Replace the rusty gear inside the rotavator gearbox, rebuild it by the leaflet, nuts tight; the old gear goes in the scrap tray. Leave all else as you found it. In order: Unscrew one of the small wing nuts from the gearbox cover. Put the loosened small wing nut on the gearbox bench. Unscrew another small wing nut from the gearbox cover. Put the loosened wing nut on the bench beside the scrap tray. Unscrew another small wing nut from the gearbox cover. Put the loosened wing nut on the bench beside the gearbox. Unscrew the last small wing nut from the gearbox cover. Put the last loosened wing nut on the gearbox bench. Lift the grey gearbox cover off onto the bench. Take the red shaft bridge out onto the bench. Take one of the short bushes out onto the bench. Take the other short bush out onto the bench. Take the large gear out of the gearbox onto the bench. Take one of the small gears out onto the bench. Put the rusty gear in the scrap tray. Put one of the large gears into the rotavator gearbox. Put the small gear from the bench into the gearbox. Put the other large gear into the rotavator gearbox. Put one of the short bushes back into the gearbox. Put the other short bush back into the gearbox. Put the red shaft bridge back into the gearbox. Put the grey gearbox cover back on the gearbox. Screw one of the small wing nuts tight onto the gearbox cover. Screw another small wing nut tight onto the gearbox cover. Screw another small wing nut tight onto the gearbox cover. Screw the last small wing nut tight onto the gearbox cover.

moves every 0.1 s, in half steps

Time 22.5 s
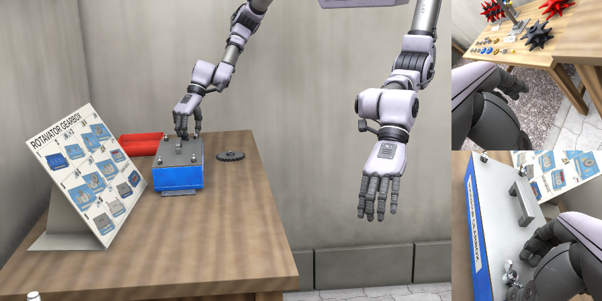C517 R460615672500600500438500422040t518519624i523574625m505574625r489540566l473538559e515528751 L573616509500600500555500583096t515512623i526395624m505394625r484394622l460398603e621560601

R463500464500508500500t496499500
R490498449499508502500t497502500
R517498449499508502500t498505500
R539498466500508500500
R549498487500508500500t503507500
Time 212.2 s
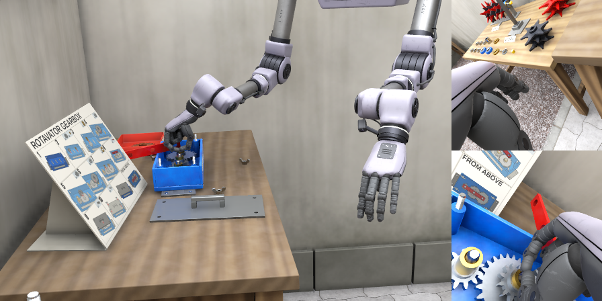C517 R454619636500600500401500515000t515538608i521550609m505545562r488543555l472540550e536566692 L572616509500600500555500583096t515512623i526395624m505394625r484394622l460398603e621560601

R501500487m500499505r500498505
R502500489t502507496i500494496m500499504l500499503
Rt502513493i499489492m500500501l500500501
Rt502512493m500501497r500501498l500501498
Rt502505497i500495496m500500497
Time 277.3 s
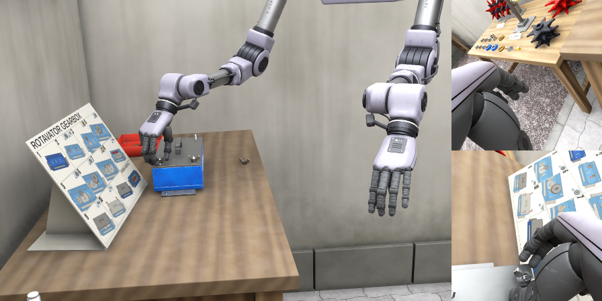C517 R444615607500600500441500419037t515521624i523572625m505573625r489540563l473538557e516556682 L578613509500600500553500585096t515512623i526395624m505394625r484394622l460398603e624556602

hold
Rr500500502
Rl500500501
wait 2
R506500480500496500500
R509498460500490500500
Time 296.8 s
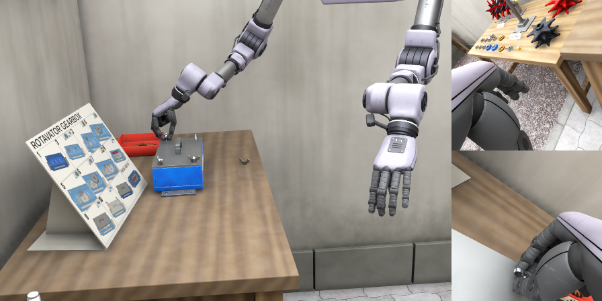C517 R440615670500600500400500510008t515533625i521553624m505560625r488543556l472540551e519547728 L578613508500600500553500585096t515512623i526395624m505394625r484394622l460398603e624556602

Ri500502500m500501499
Rt500496500i501506500m500505500
R500500500t500492500i501513501m500508501r500498504l500499504
Rt500488500i502516501m500511501r500499505l501498505
Rt500489500i501514500m500511500r500499505l501498506
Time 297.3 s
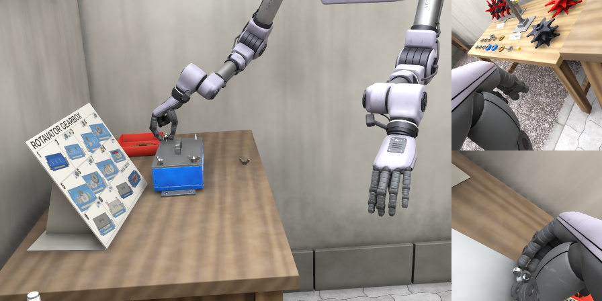C517 R440615670500600500400500510026t515526624i522566625m505568625r488542559l473539554e519547728 L577613509500600500553500585096t515512623i526395624m505394625r484394622l460398603e624556602

Rt500494500i501507500m500507500r500499505l500499504
Rm500503500r500499505l500500503
Rr500499504l500500502
Rr500499502
R491498492500498500500
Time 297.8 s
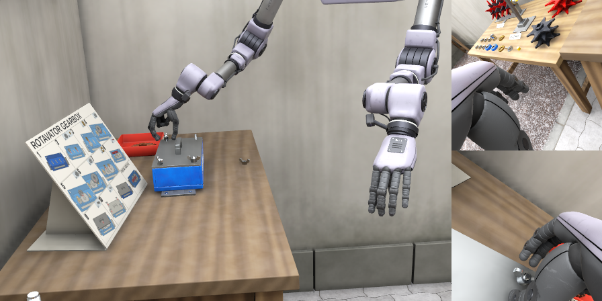C517 R440615670500600500400500510039t515519624i523574625m505574625r489540566l473538559e519547727 L578613509500600500553500585096t515512623i526395624m505394625r484394622l460398603e624556602

R477498476500494500500
R462496473500490500500
R452498486500488500500
R450500511500488500500
R460498532500488500500t500503500
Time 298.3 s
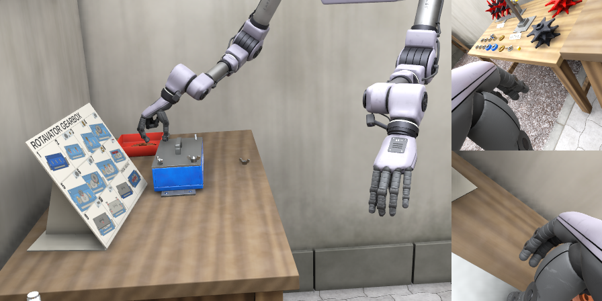C517 R431615667500600500400500501042t515516625i523574625m505574625r489540566l473538559e513547722 L578613508500600500553500585096t515512623i526395624m505394625r484394622l460398603e624556602

R481498547500488500500t500504500
R508500550500488500500t499505500
R533502541500488500500
R552504519500488500500t497501499
R555504493500488500500t497498500
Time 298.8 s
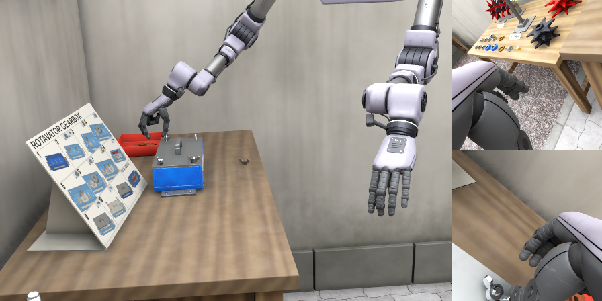C517 R433614676500600500400500490034t515525624i523574625m505574625r489540566l473538559e512539735 L577613509500600500553500585096t515512623i526395624m505394625r484394622l460398603e624556602

R546504466500488500500t498496500
R521502449500488500500t500495500
R494500444500488500500t501495500
R470498454500488500500t502496500
R454498475500488500500t503499500
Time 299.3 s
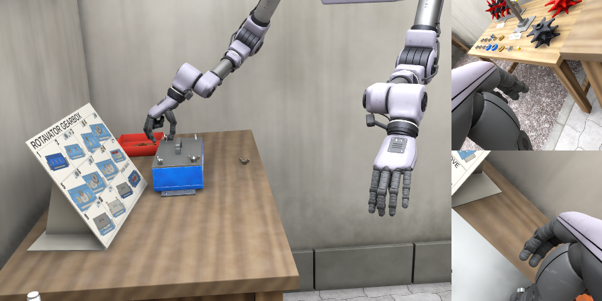C517 R437615665500600500402500479042t512517624i523574625m505574625r489540566l473538559e515545728 L578613509500600500553500585096t515512623i526395624m505394625r484394622l460398603e624556602

R450500501500490500500t504502500
R457498527500490500500t503505500
R476498544500488500500t502506500
R503500554500488500500t499506500
R528502545500488500500t497504500
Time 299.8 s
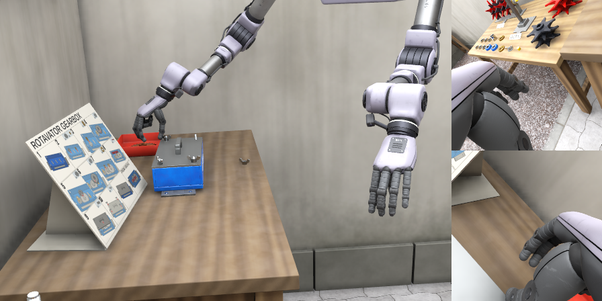C517 R429614671500600500405500469037t519521624i523574625m505574625r489540566l473538559e509538732 L577613508500600500553500585096t515512623i526395624m505394625r484394622l460398603e624556602

R549504527500488500500
R556504498500488500500t497498500
R549504472500488500500t498496501
R529502452498488499500t499495501
R504500443498488499500t501495501
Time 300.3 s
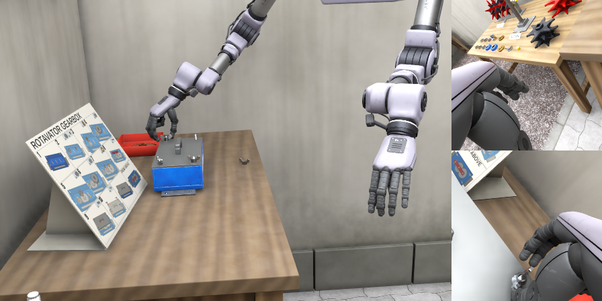C517 R440615670500600500409500459037t513521624i523574625m505574625r489540566l473538559e514538737 L578613509500600500553500585096t515512623i526395624m505394625r484394622l460398603e624556602

R477500451500488500500t502497500
R456500469500488500500t503500500
R450498496500488500500
R454498523500488500500t501505499
R472500544500488500500t500506499
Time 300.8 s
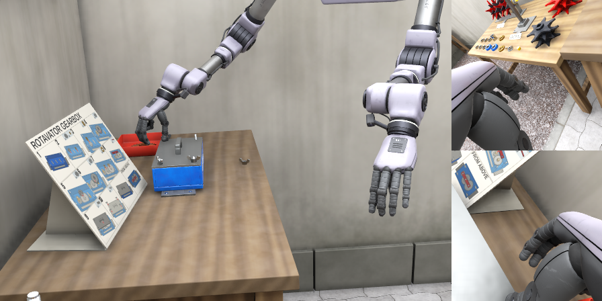C517 R431615664500600500414500449043t517515625i523574625m505574625r489540566l473538559e509540729 L578613508500600500553500585096t515512623i526395624m505394625r484394622l460398603e624556602

R497500553502488501500t499506499
R523502549502488501500t497503500
R548504533500488500500
R556504505500488500500t497497500
R553504477501488498500t499495501
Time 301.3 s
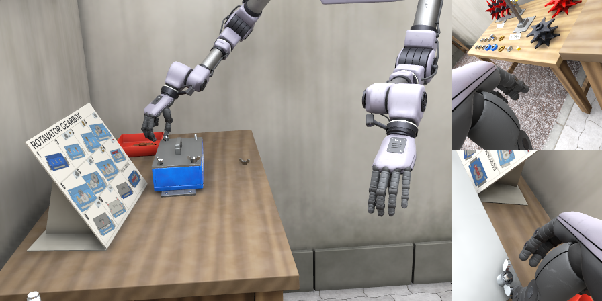C517 R436615673499600500420500439034t514525624i523574625m505574625r489540566l473538559e509532739 L577613509500600500553500585096t515512623i526395624m505394625r484394622l460398603e624556602

R532502459498488499500t500495501
R503500452498488499500t501495501
R493500467500492500500t502498500
R504498498500496500500t503500500
R514500523t503503500
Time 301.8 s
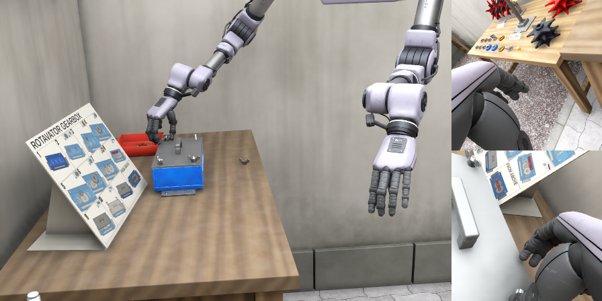C517 R440615665500600500426500433042t514517625i523574625m505574625r489540566l473538559e510536736 L577613508500600500553500585096t515512623i526395624m505394625r484394622l460398603e624556602

R508502536t502503500
R500502526
R499500513t500501500
hold
hold
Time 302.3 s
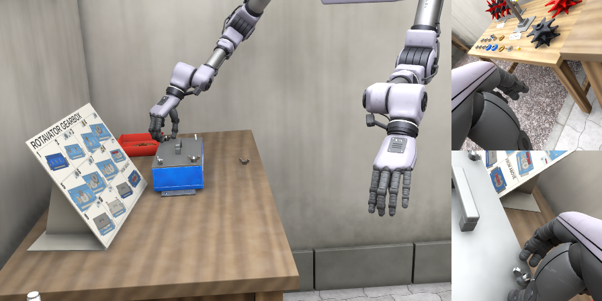C517 R441615670500600500426500433039t515519625i523574625m505574625r489540566l473538559e509531740 L578613509500600500553500585096t515512623i526395624m505394625r484394622l460398603e624556602

hold
Rt500504500i500497500m500496500
Rt500506500i500495500m500495500
Rm500495500
Rt500505500i500495500m500495500
Rt500505500i500495500m500495500
Rt500505500i500495500m500495500
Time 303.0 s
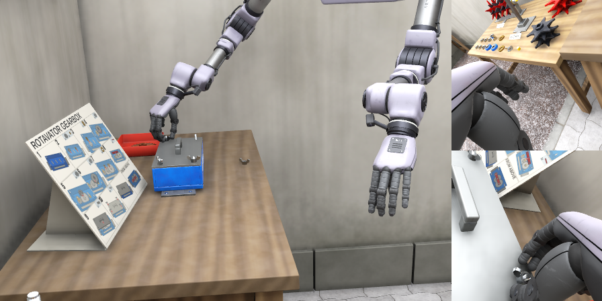C517 R441615670500600500426500433025t515527625i522567625m505567625r489540566l473538559e509531740 L578613509500600500553500585096t515512623i526395624m505394625r484394622l460398603e624556602

Rt500505500i500495500m500495500
Rt500505500i500495500m500495500
Rt500505500i500495500m500495500
Rt500505500i500495500m500495500
Rt500501500i500495500m500495500
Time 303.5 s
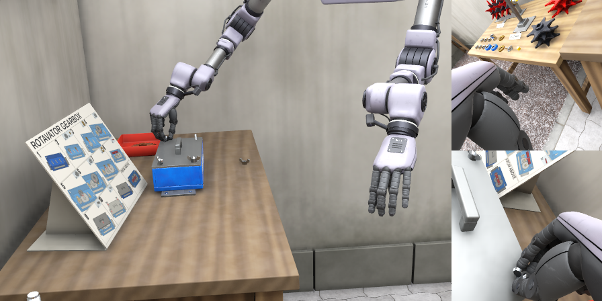C517 R441615670500600500426500433012t515533625i522560625m505560626r489540566l473538559e509531740 L578613509500600500553500585096t515512623i526395624m505394625r484394622l460398603e624556602

Ri499495500m500499500
Ri499494500
R500502500t500503499m500498499
Rt502521492i499492496m500489495r500500499l500500499
Rt504537483i499485492m500482491r500500497l500500497
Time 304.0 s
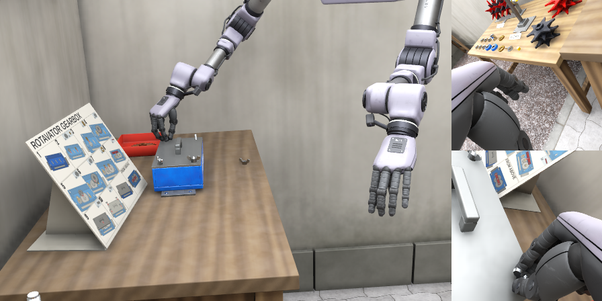C517 R441615670500600500426500433006t515534625i521553626m505557626r489540566l473538559e510532740 L578613509500600500553500585096t515512623i526395624m505394625r484394622l460398603e624556602

Rt507547471i498478487m500476485
Rt505540478i499482490m500479488r500500497
R497500501500520500500r500500497l500500498
R496500500500556500500t506543474i498480489m500476486l500500498
R496500500500584500500t507547469i498478488m500474484r500500497l500500498
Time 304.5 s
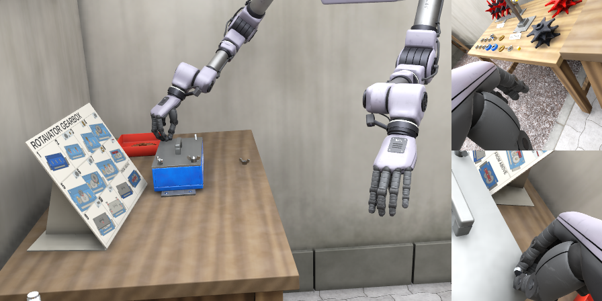C517 R441616670500600500415500447003t516536624i521552624m505557625r489540561l473538555e512535739 L578613509500600500553500585096t515512623i526395624m505394625r484394622l460398603e624556602

R494500501500596500500r500501497l500501498
R493500503500602500500m500473483l500501498
R492500505502606501500t504541475i499482490m500475485r500501498l500501498
R494500506503604499500t503535481i499486493m500478488r500501498l500501498
R496500507501604498500t504539477i499485492m500476486
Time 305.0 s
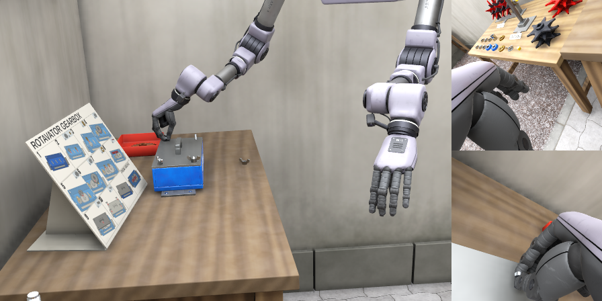C517 R440616670500600499404500528001t515537624i521549623m505558626r488541557l473539552e520551719 L578613508500600500553500585096t515512623i526395624m505394625r484394622l460398603e624556602

R496500509501598498500t508544472i499484491m500473483r500501499l500501499
R499500509503588499500t510548468m500471481r500501499l500501499
R499500509503576499500t512548468i499489494m500470481
R501500510501568498500i499491495m500469480
R502502511501568498500t516547469i499493496m500468479
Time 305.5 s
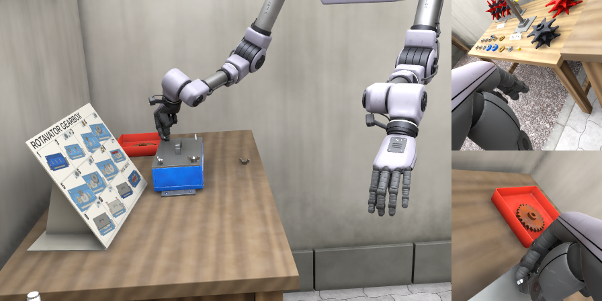C517 R439615670499600500458500591000t507537623i520543620m505560626r488543555l472540551e514555698 L577613508500600500553500585096t515512623i526395624m505394625r484394622l460398603e624556602

R504502512501568498500
R505500510499560497500t519548468i500496497m500470481
R506500509499536497500
Rt520548468i500498499
hold
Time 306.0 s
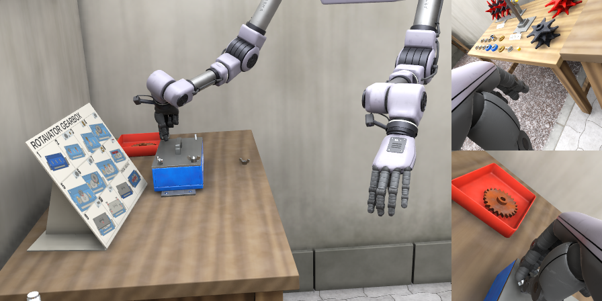C517 R438615671498600500495500600000t506537623i520542619m505561626r488543555l472540551e508552689 L577613508500600500553500585096t515512623i526395624m505394625r484394622l460398603e624556602

hold
Rt515535483i500498499m500478489
Rt504509498i500499500m500494498
R507502507t500499500i500501500m500501500
hold
Rt501501499i500502500
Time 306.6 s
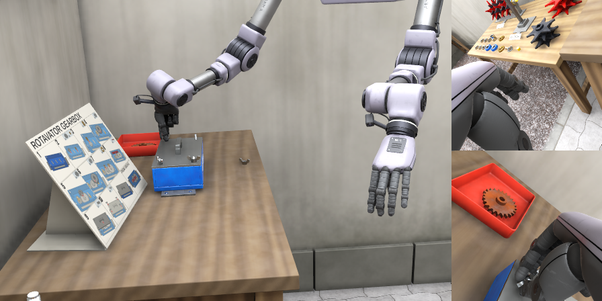C517 R438615671499600500496500600004t506533624i520543620m505562627r488543555l472540551e508552689 L577613509500600500553500585096t515512623i526395624m505394625r484394622l460398603e624556602

Rt501501499i500502500m500501500
Rt501499499i500504500m500504499
Rt504495500i501512503m500507499r500499504l500499503
Rt508492501i502520505m500509498r500499505l500499504
Rt508489501i502528506m500511498r500499506l500499505
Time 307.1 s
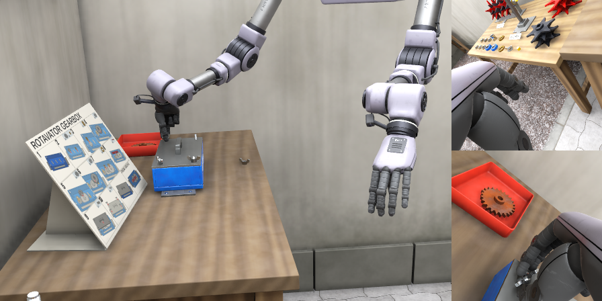C517 R439615671499600500497500600018t510528624i521554622m505570626r488542559l472539553e508552689 L577613509500600500553500585096t515512623i526395624m505394625r484394622l460398603e624556602

Rt505494501i502526503m500507499r500499506l500499505
Ri501510501m500501500r500499505l500499504
Ri500499500m500496501l500499503
Rm500495501r500499502
hold
